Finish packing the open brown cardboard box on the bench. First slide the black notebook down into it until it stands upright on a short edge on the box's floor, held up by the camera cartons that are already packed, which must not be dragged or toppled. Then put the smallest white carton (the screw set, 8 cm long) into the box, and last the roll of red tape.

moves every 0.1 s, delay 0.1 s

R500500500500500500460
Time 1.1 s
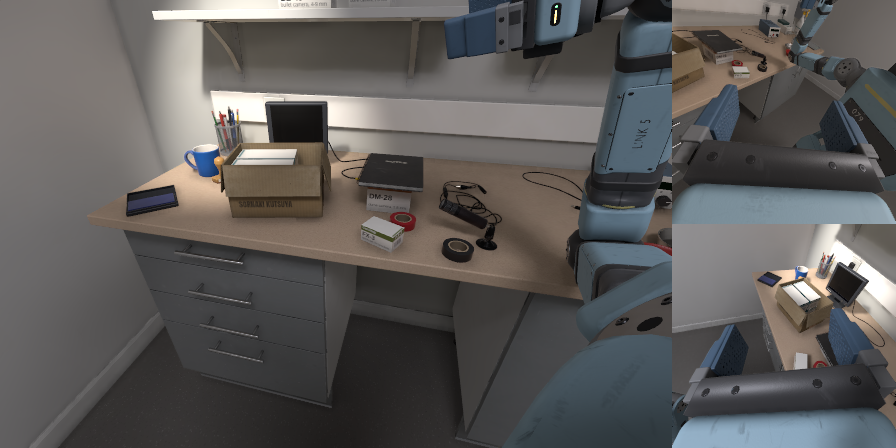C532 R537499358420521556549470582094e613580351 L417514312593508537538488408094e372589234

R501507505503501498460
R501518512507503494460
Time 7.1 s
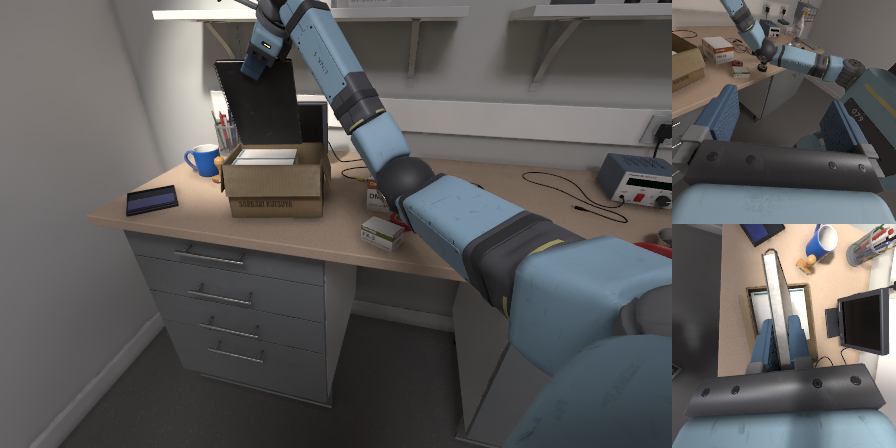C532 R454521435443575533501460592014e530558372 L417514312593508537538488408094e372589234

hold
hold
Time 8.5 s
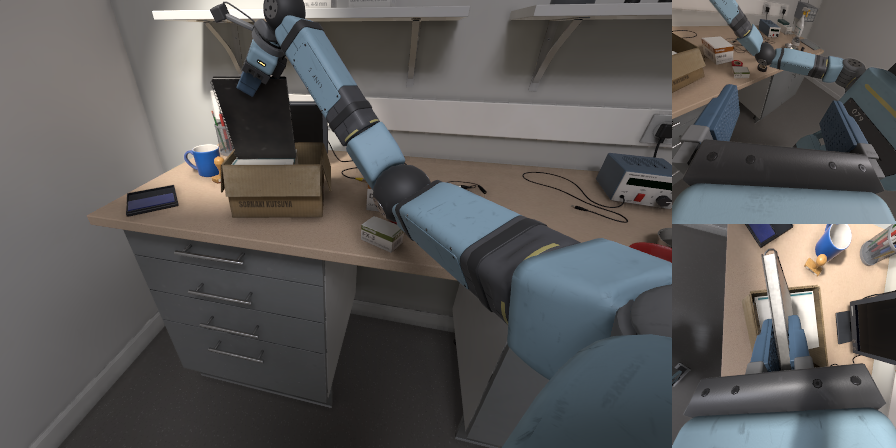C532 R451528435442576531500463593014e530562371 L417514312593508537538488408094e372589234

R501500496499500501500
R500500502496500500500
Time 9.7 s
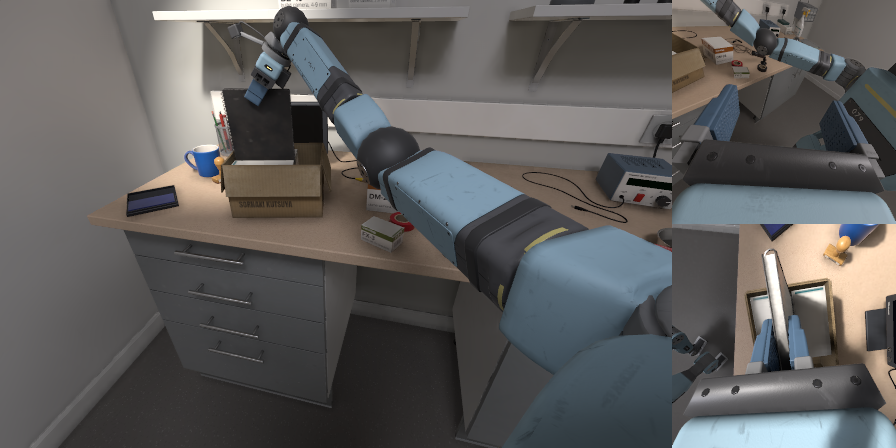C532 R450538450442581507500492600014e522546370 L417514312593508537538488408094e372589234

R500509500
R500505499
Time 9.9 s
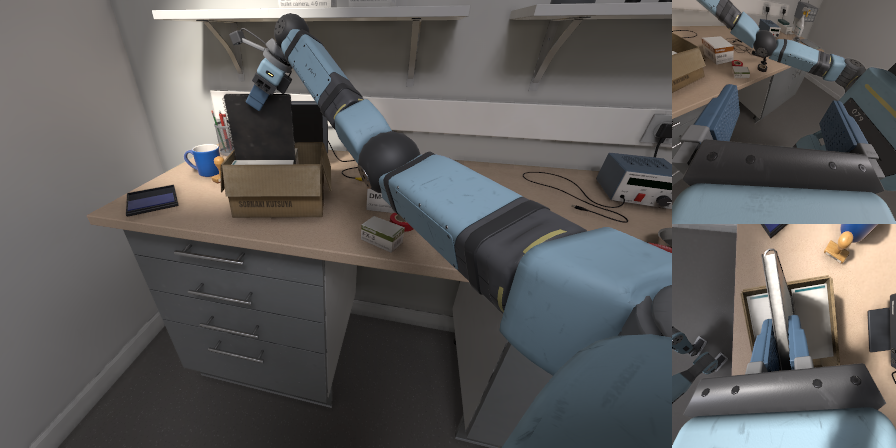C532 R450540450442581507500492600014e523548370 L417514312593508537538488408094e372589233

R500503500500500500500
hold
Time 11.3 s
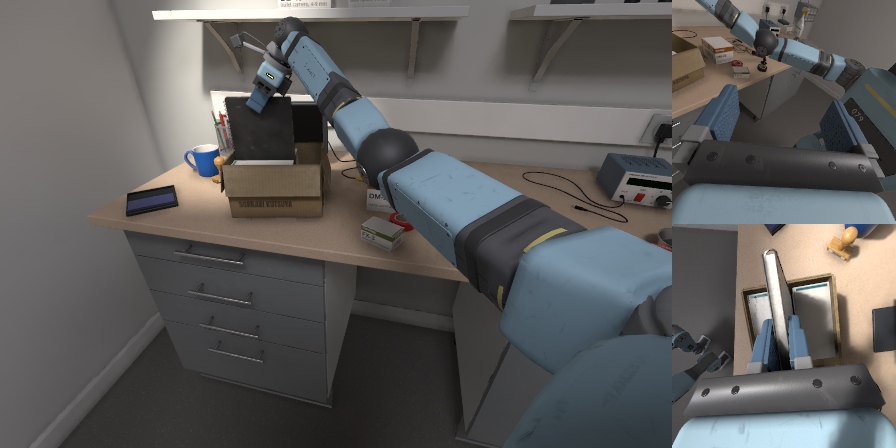C532 R451541451442581504500495600014e522545370 L417514312593508537538488408094e372589234

R499507502496500500500
R499509503496500500500
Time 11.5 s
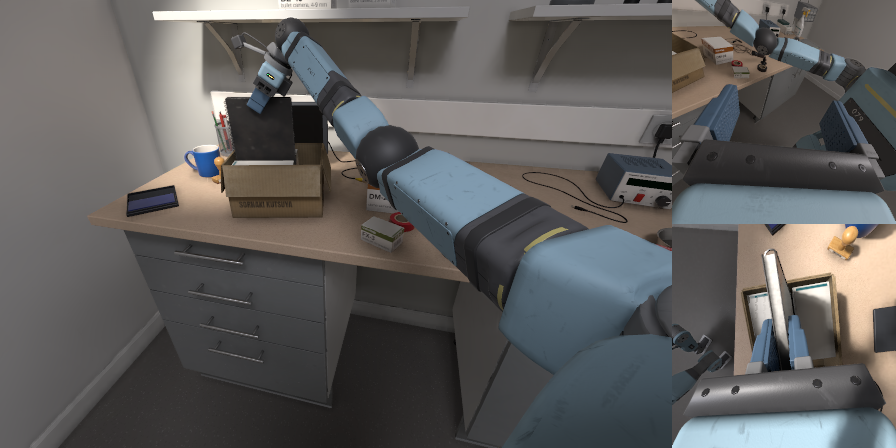C532 R451541452442581503500496600014e521544370 L417514313593508537538488408094e372589234

hold
hold
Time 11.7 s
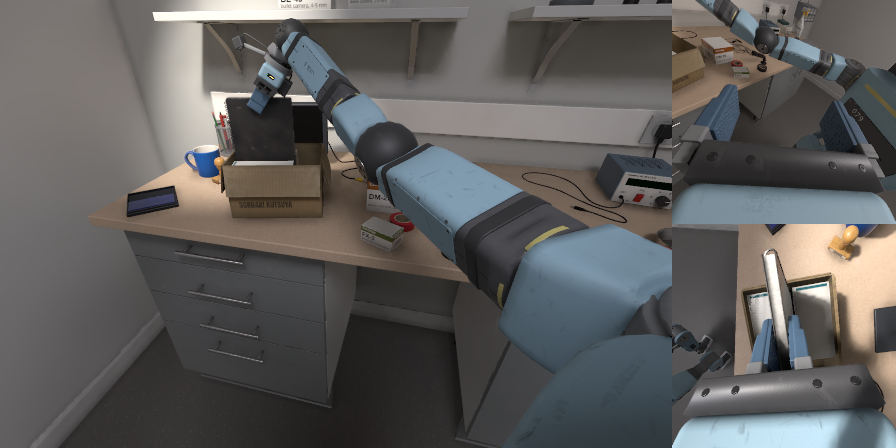C532 R451541452442582503500497600014e521543370 L417514313593508537538488408094e372589234

R499509501
hold
R499508501
R499504501498500500500
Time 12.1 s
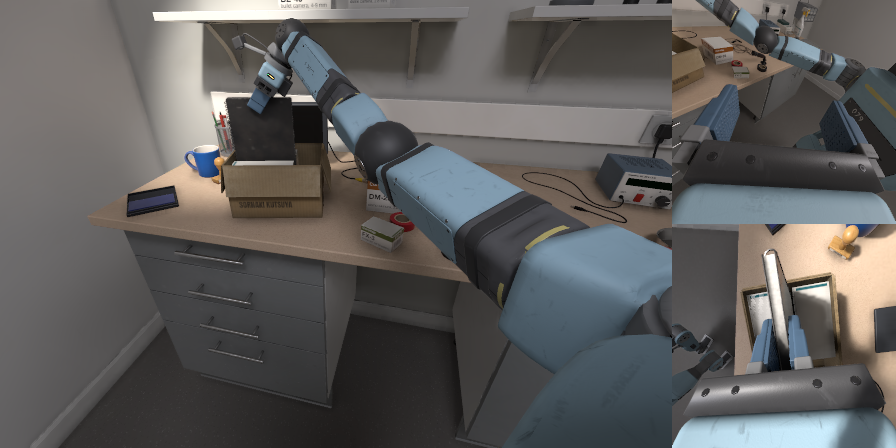C532 R451541452442581503500497600014e521543370 L417514313593508537538488408094e372589234

R499499500500500500500
R499497500501500500500
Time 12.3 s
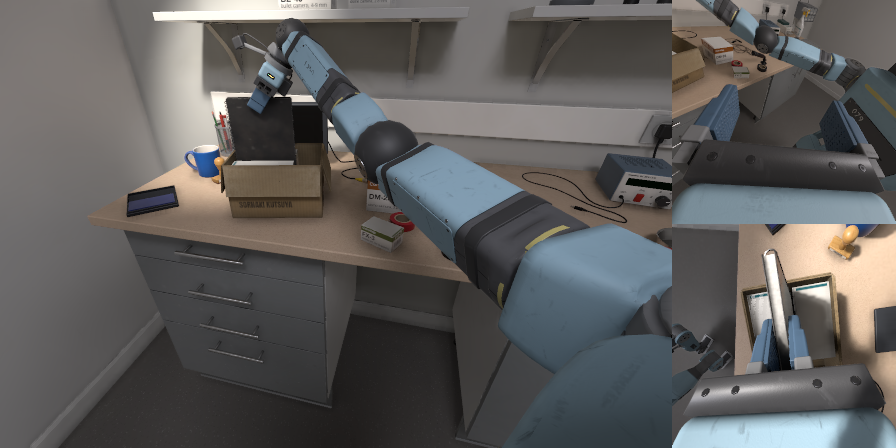C532 R451541452442582503500497600014e521543370 L417514312593508537538488408094e372589234

R500497500502500500500
R500498499
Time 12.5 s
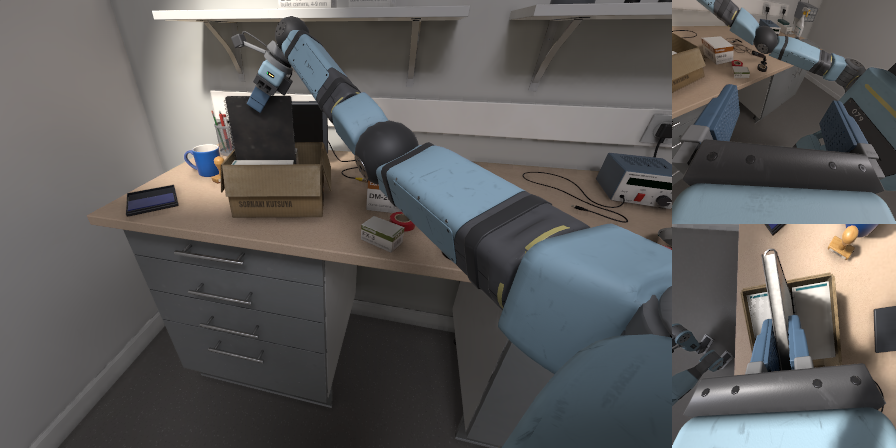C532 R451540452442582503500496600014e521543370 L417514312593508537538488408094e372589233

R500499499501500501500e497505500
Re498504499
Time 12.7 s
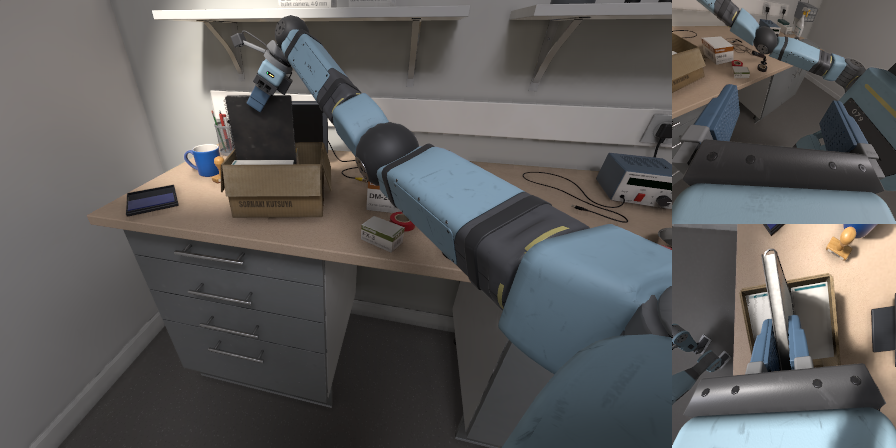C532 R451540452442581504500495600014e521544370 L417514312593508537538488408094e372589234

hold
R500499500
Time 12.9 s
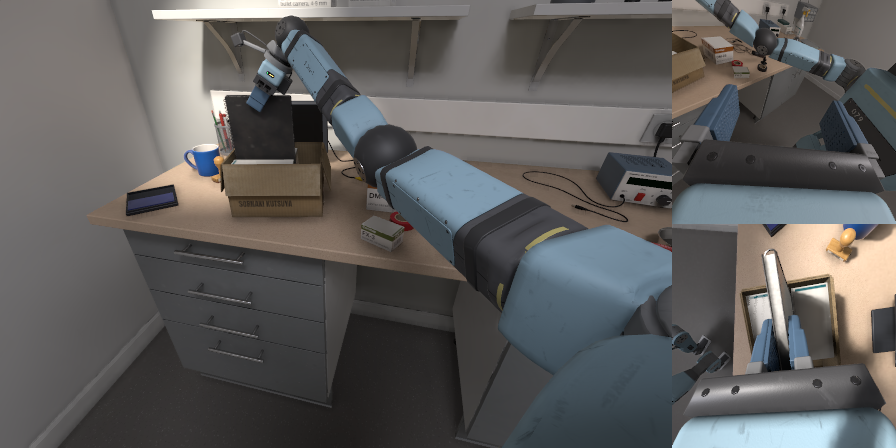C532 R451540452442581504500495600014e521544369 L417513312593508537538488408094e372588234

hold
hold
R500500499
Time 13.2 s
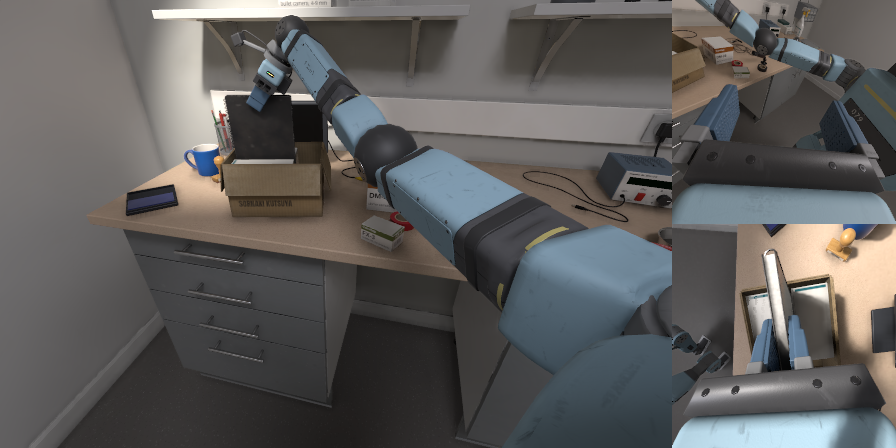C532 R450540452442581504500495600014e521544370 L417513312593508537538488408094e372589234

hold
R501500499
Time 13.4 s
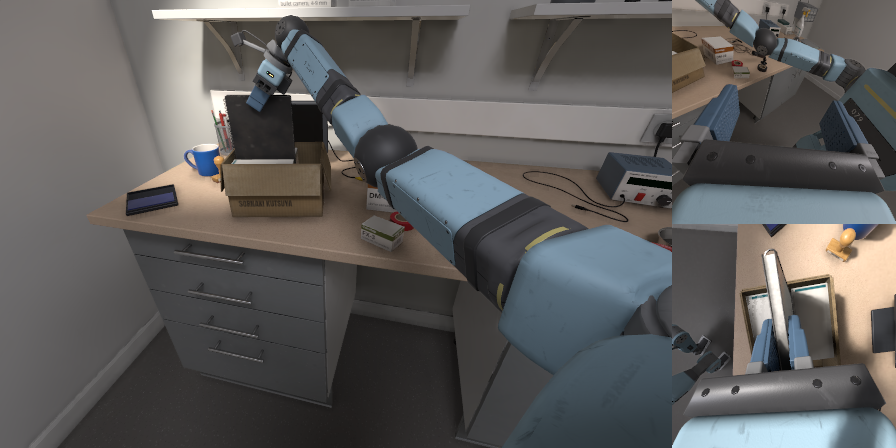C532 R450540451442581504500494600014e521544370 L417513312593508537538488408094e372589234

R501500499498500500500
hold
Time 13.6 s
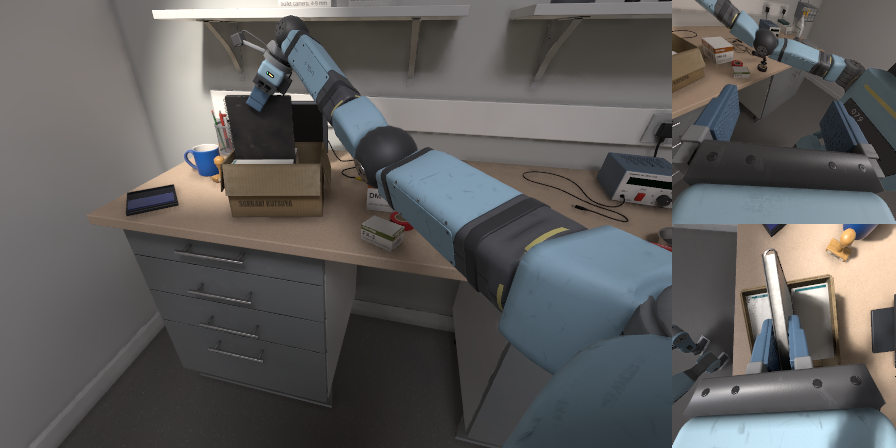C532 R451540451442581504500495600014e521544370 L417513312593508537538488408094e372589234

R499500499498500500500
R499500499498500500500
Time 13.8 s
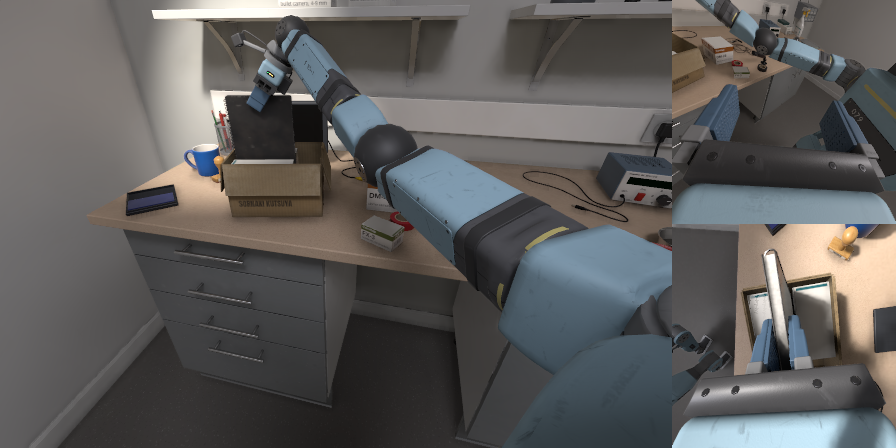C532 R451540451442581503500496600014e521544369 L417513312593508537538488408094e372589234

R500500498497500501500
R500500498496500501500
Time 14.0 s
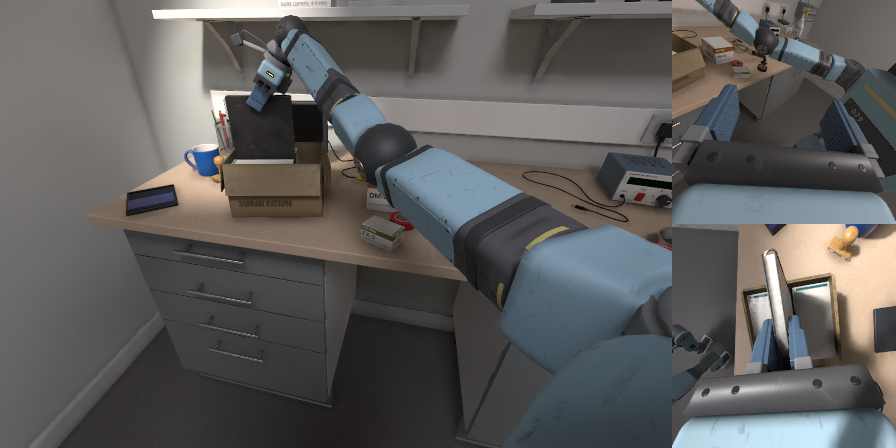C532 R451540451442581503500496600014e521544369 L417513312593508537538488408094e372589234

hold
R500500498496500500500
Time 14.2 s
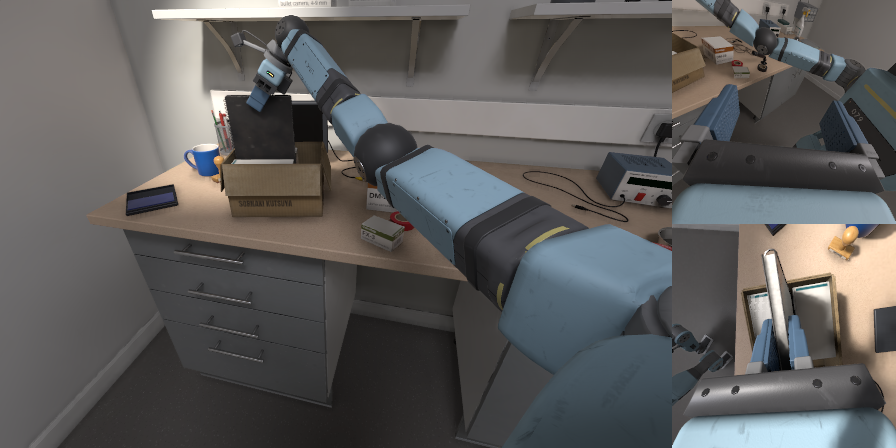C532 R451540451442581503500497600014e521543369 L417513312593508537538488408094e372589234

hold
hold
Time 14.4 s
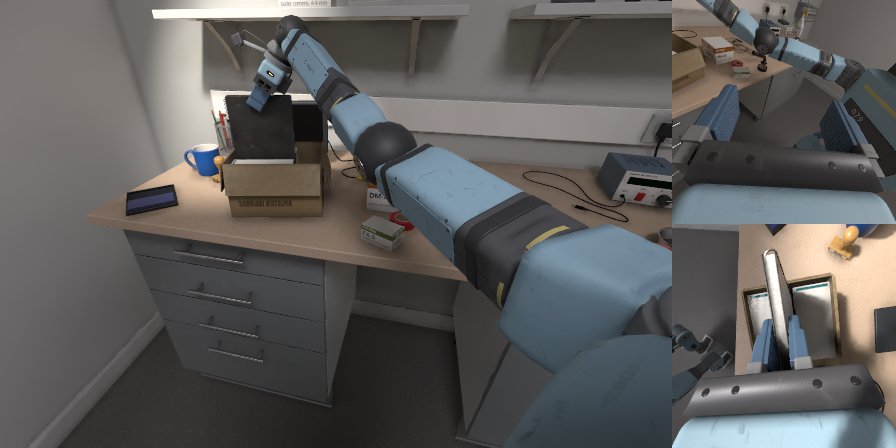C532 R451540451442581502500497600014e520543369 L417513312593508537538488408094e372589234

R500500496496500500500
R500500496495500500500
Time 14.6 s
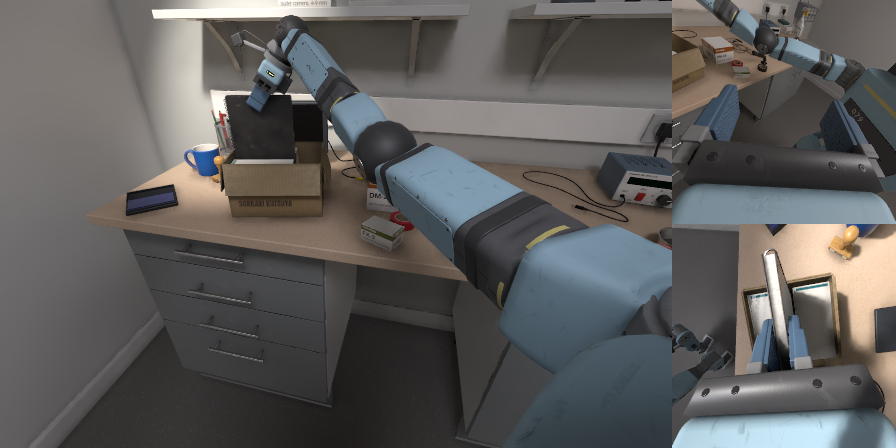C532 R451540451442581502500497600014e520543369 L417513312593508537538488408094e372589234

R500500496
R500500496496500500500
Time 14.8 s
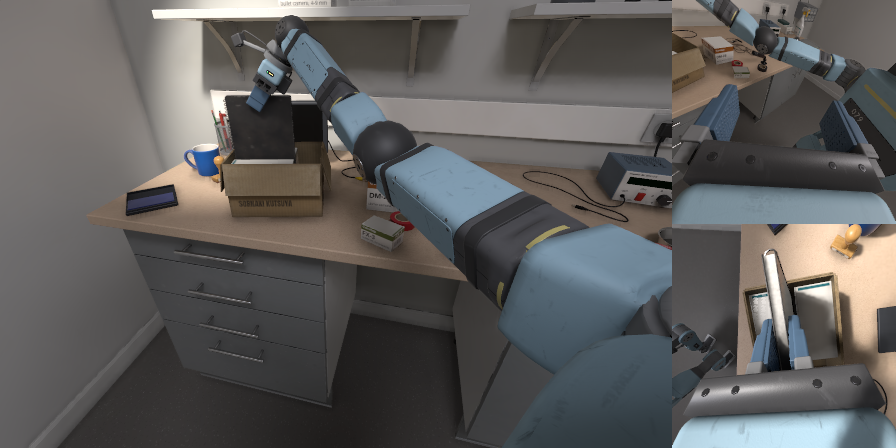C532 R451540451442582501500499600014e520543369 L417513312593508537538488408094e372589234

R500500497495500501500
R500500497
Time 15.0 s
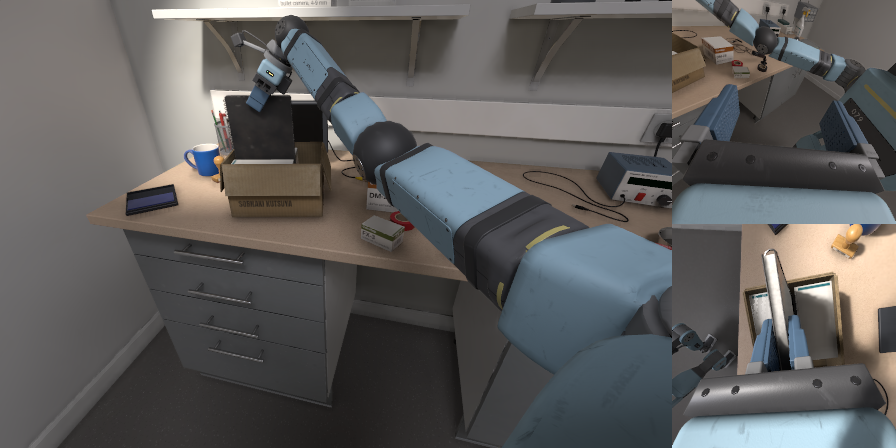C532 R451540451442582501500499600014e520542369 L417513312593508537538488408094e372589234

hold
R500499497
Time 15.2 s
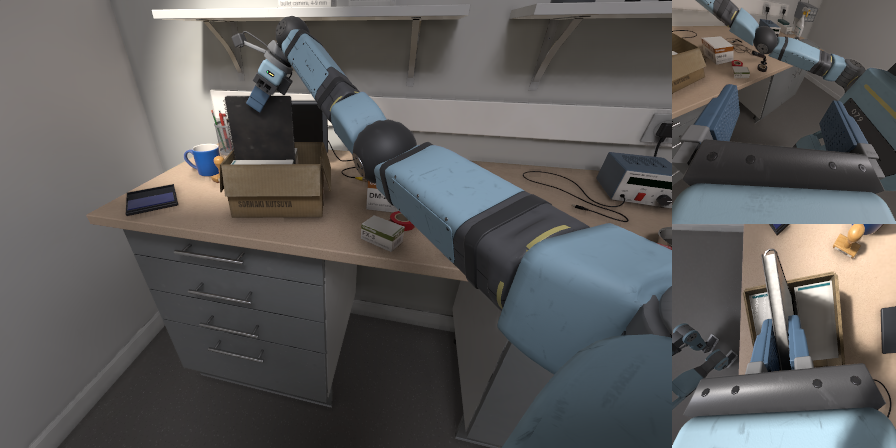C532 R450540451442581500500500600014e520542369 L417513312593508537538488408094e372589234

hold
R500499497497500500500
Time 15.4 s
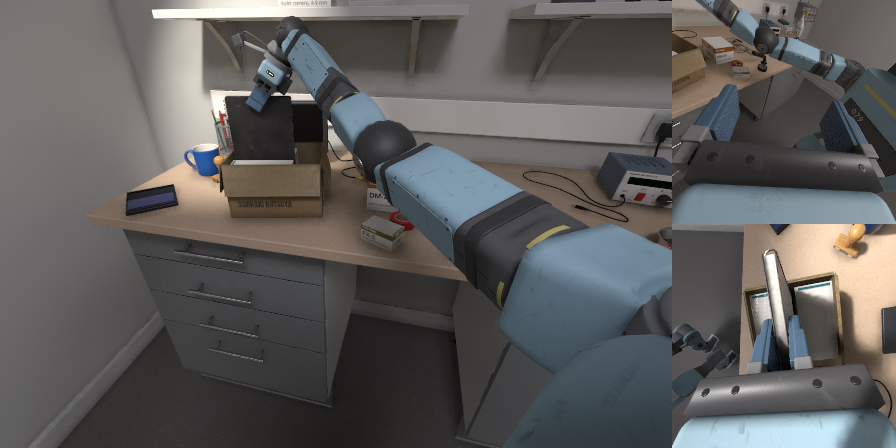C532 R451540450442581500500501600014e520542369 L417513312593508537538488408094e372589234

hold
R500503499499500500500
R499508500500500500500
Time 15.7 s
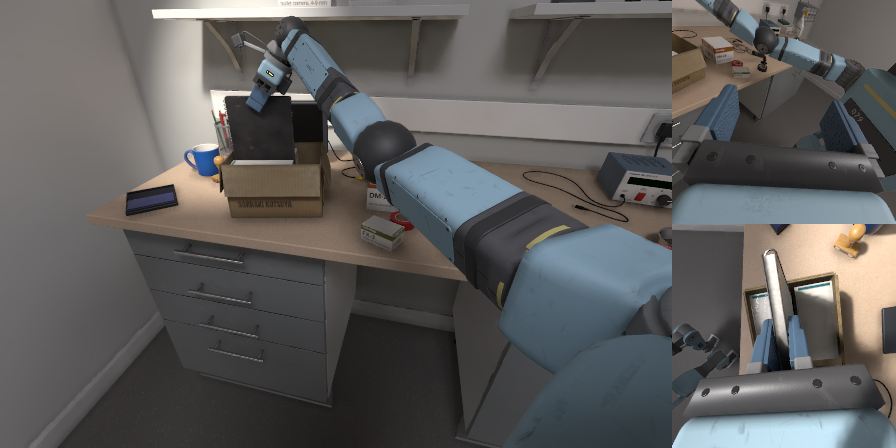C532 R450541450442581500500500600014e520543369 L417513312593508537538488408094e372589234

R500516500
R500522501501500500500
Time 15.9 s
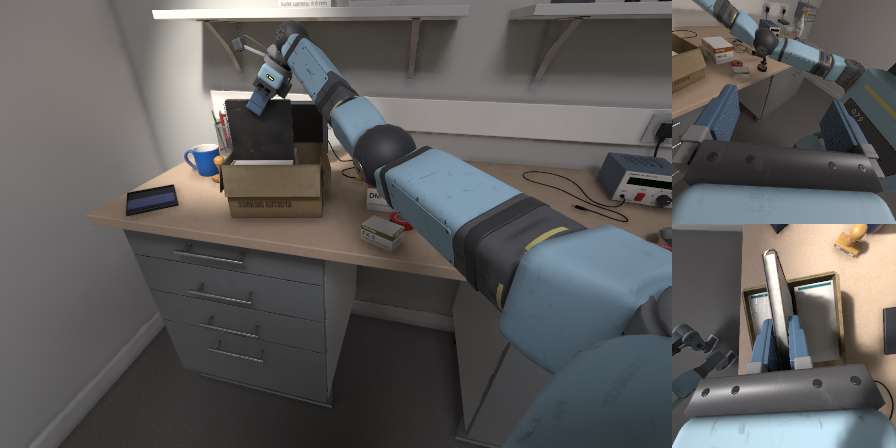C532 R450544451442581500500500600014e521546370 L417513312593508537538488408094e372589234

R500525501
R500524500
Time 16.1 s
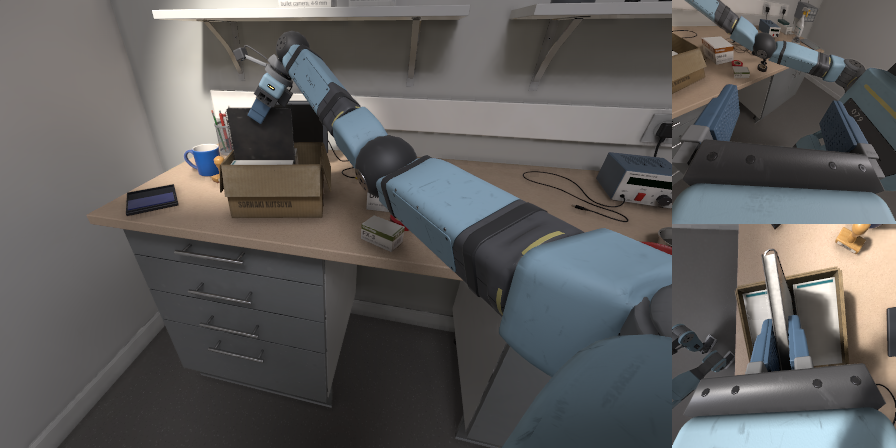C532 R450550451442581500500500600014e522551370 L417513312593508537538488408094e372589234

R500518499
R500512500500500500511
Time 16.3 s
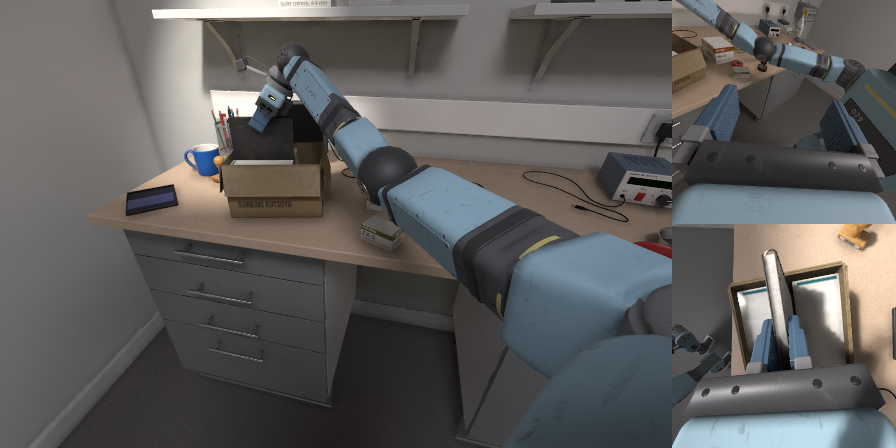C532 R450555451442581500500500600014e523554370 L417513312593508537538488408094e372589234

R500505500
hold
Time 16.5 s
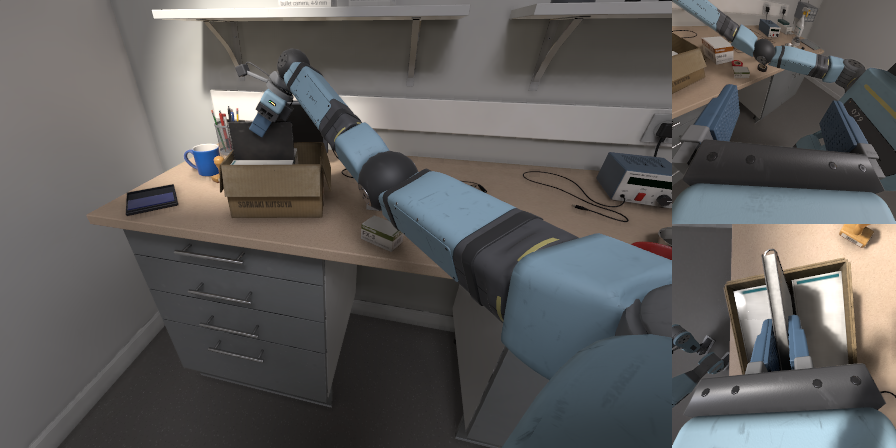C532 R450556451442581500500500600022e523555370 L417513312593508537538488408094e372589234

hold
R501499500499500500540
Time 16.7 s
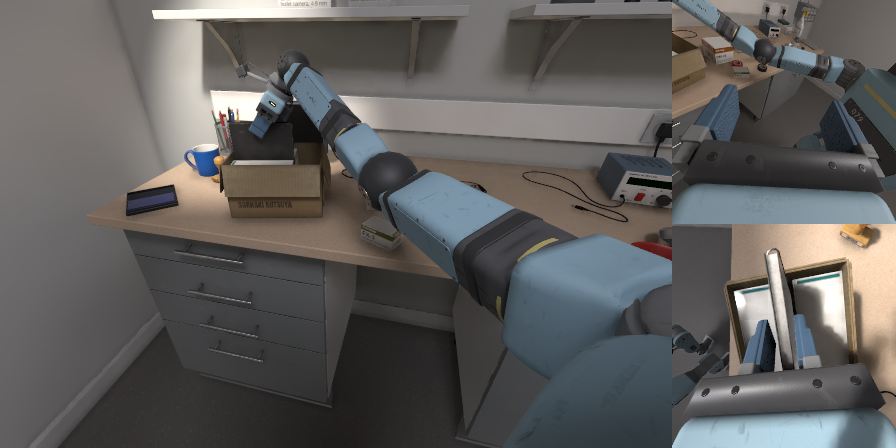C532 R450556451442581501500500600025e523555370 L417513312593508537538488408094e372589234

R503488500499500500540
R507475499500500500528
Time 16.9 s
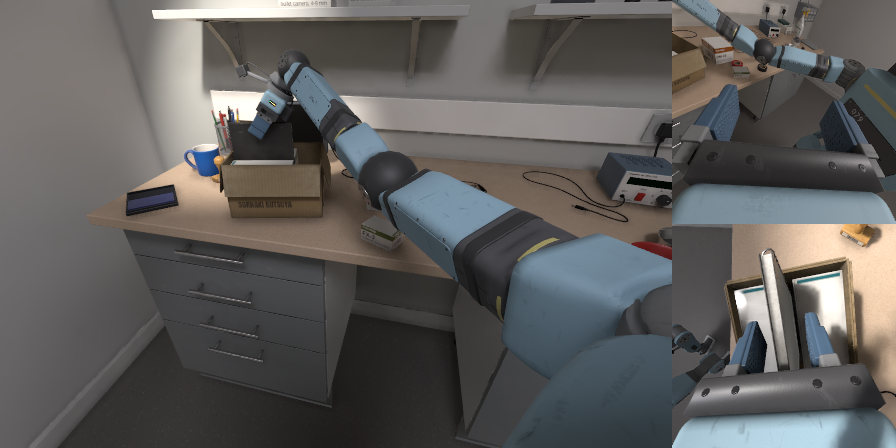C532 R451554451442581500500501600065e523554370 L417513312593508537538488408094e372589234

R514469495501502501500e507499502
R521473490502504502500
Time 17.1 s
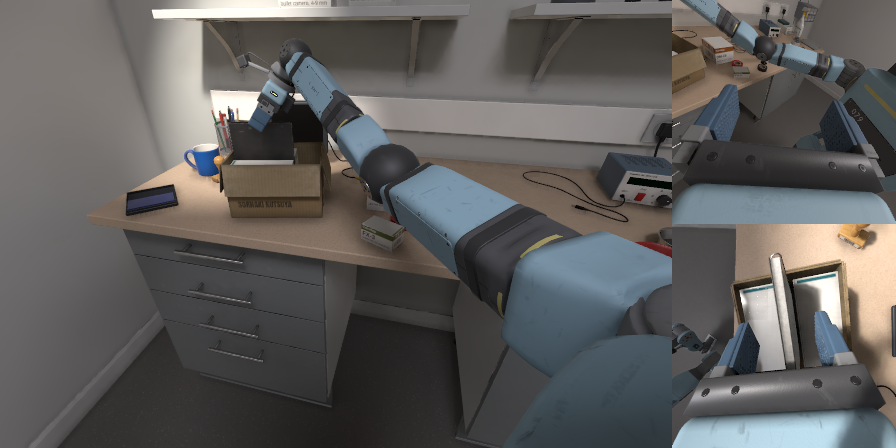C532 R453547450441581501501500600073e525553371 L417513313593508537538488408094e372589234

R530488484503507503500
R538501479503510504500
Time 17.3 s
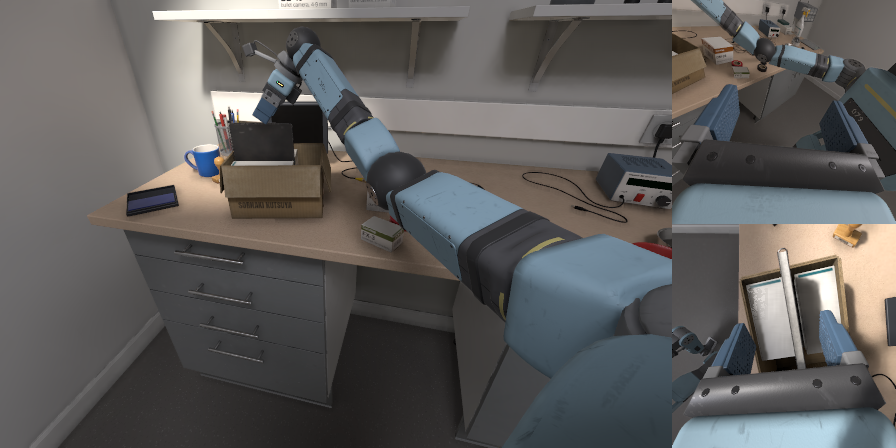C532 R460544447440580506507497600074e531561371 L417514312593508537538488408094e372589234

R543509473503511506500e545559495
R546511469504512507500e547559489
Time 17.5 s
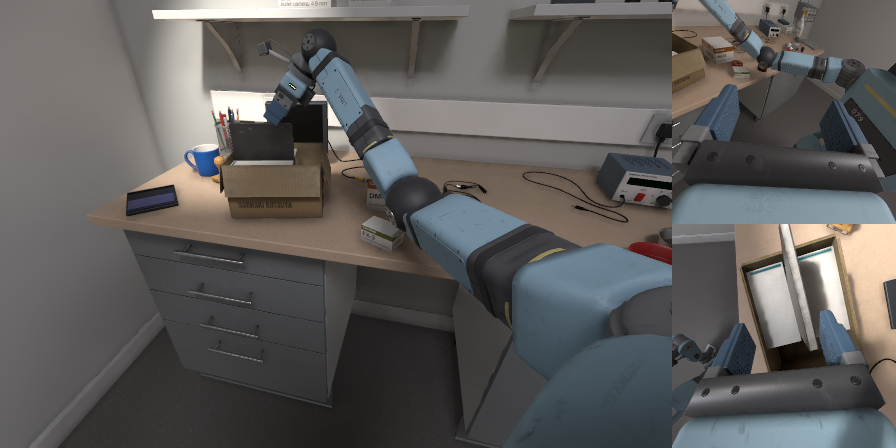C532 R469546441437577514516495599074e541574370 L417514312593508537538488408094e372589234

R548513468504513508500e549556484
R549515469504512508500e549550480
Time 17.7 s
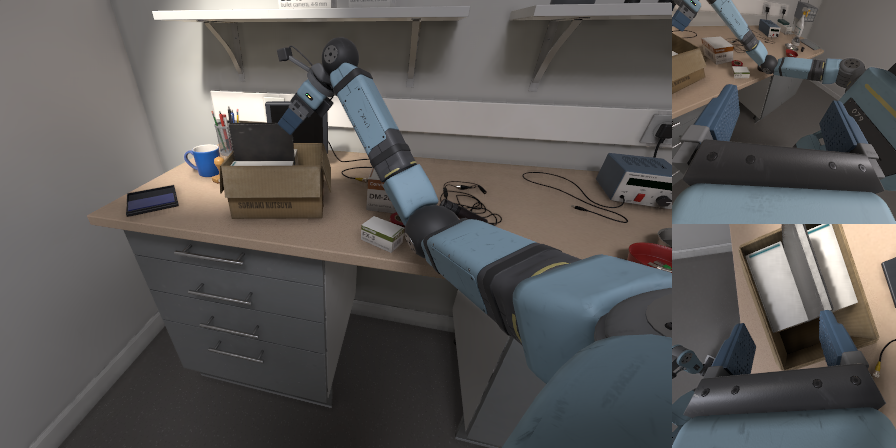C532 R479548434435572523526492596074e552586367 L417514312593508537538488408094e372589234

R549518469503511508500e548547476
R547519469503511509500e545546471
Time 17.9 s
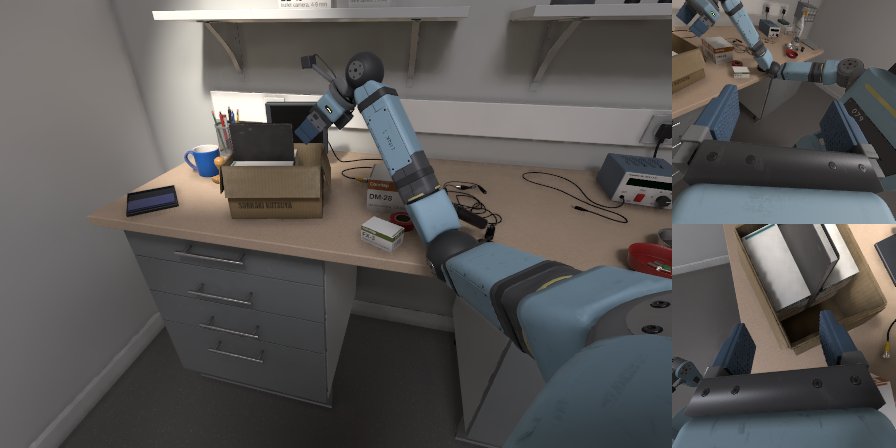C532 R490552427433567531535491593074e562597361 L417514312593508537538488408094e372589234

R546521469503511510500e542545465
R546523470503510510500e537544459
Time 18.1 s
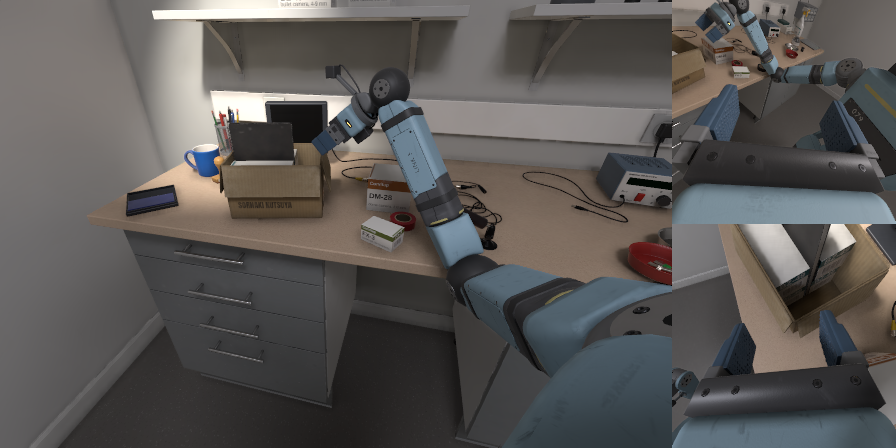C532 R500556420431561539543492590074e571607354 L417514312593508537538488408094e372589234

R546525470503509510500e531545454
R545527471503509510500e525545449
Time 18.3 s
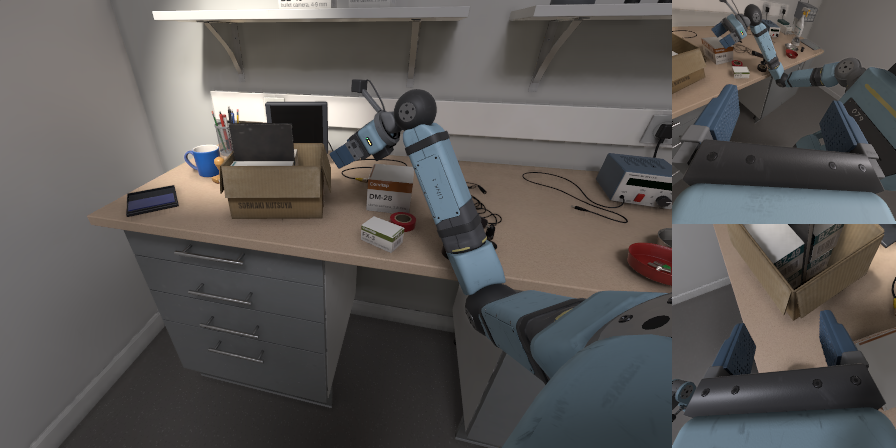C532 R510561413430554546550493586074e578616344 L417514312593508537538488408094e372589234

R544529472502509510500e518544443
R544530472502509510500e511542438
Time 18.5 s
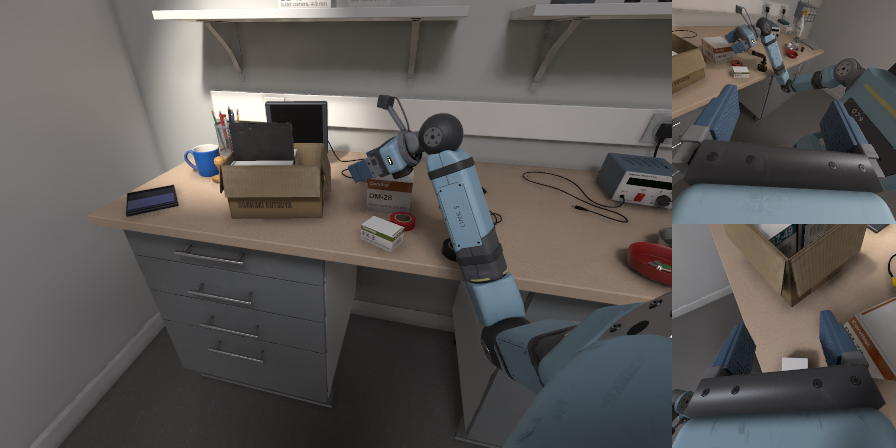C532 R520567406429548552557495582074e582626331 L417514312593508537538488408094e372589234

R539534475502508510500
R532538480502506508500
